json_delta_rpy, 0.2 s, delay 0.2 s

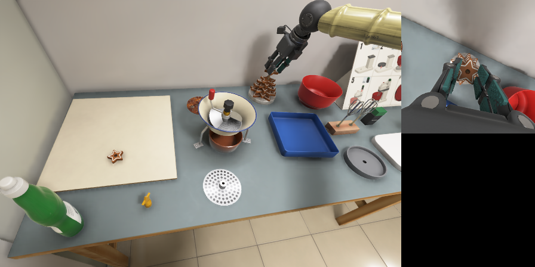R 805 -603 164, 34 -6 -94, -16 -99 0, 38. Base. Camera 314 38 555, 55 -35 -76, -45 -89 8

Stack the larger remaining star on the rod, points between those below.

{"arm": {"position": {"x": -0.8, "y": -0.1, "z": -5.6}, "grip": 0.33}}
